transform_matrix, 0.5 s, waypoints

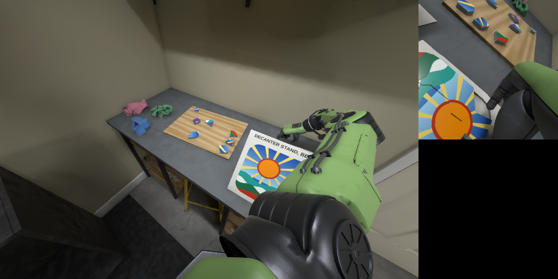R 263 -728 52, 3 -8 -100, 91 41 0, 29, tips 15 17 124, 15 77 125, 6 44 74, -10 40 66. Base. Head -40 45. Camera 124 -71 619, 54 -44 -72, -64 -77 0
matrix: -0.413 0.910 0.032 0.263 0.907 0.415 -0.076 -0.728 -0.082 -0.002 -0.997 0.052; gripper: 0.029; thumb: 0.015 0.017 0.124; index: 0.015 0.077 0.125; middle: 0.006 0.044 0.074; ring: -0.010 0.040 0.066
base: 0.000 0.000 0.000
head: -0.698 0.786

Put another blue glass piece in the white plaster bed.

matrix: -0.415 0.909 0.037 0.263 0.906 0.417 -0.074 -0.729 -0.082 0.003 -0.997 0.099; middle: 0.006 0.044 0.073
head: -0.695 0.786
